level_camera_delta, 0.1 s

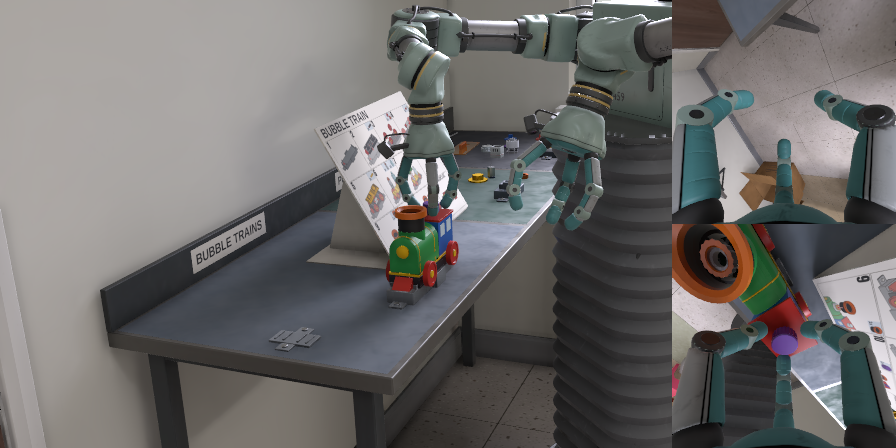R 138 435 1515, 1 100 1, -1 -1 100, 42, tips 0 -29 146, 25 14 147, -25 14 147. L 272 366 1194, -40 89 -21, 37 37 85, 73, tips 0 45 147, 39 -22 146, -39 -22 147. Base. Camera 566, -2 29 96, 100 7 0

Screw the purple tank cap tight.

R499499500500499500499t500500500i500500500m500500500 L500500500500500500501t500500500i500500500m499500500 B500500500
